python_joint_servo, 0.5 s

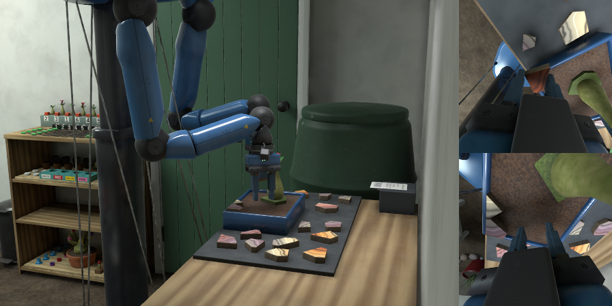R joints -35 -1 107 -6 -107 -87, 374 -34 103, 5 -9 -100, 86 51 0, 37. L joints -13 -20 127 -1 -107 62, 302 167 118, 0 1 -100, 75 -66 0, 40. Torso joints 772. Base. Camera 782 -1490 546, -32 92 -20, 94 33 -1
right.servo_j([-0.616, -0.016, 1.868, -0.104, -1.860, -1.525])
right.gripper.move(0.037)
left.servo_j([-0.229, -0.345, 2.219, -0.012, -1.873, 1.076])
left.gripper.move(0.040)
torso.move(0.772)
base.move(0.000, 0.000, 0.000)

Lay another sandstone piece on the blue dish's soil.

right.servo_j([-0.500, 0.121, 1.693, -0.171, -1.645, -2.356])
right.gripper.move(0.068)
left.servo_j([-0.387, -0.324, 2.164, -0.001, -1.840, 1.416])
left.gripper.move(0.030)
